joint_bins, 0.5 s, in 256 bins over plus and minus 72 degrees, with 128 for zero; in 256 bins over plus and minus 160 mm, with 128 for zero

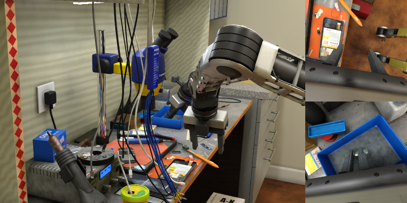R joints 83 35 -104 42 79 -41 -146, 698 -397 23, 57 -17 -81, -27 -96 1, 14. L joints 119 30 -128 109 -58 43 -33, 410 54 105, 0 -37 -93, -100 1 0, 64. Torso joints 315. Camera 119 1156 552, 37 -89 -27, -92 -39 2

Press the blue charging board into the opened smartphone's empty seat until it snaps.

145 133 123 146 129 107 150 32 128 128 128 128 128 128 128 148 127
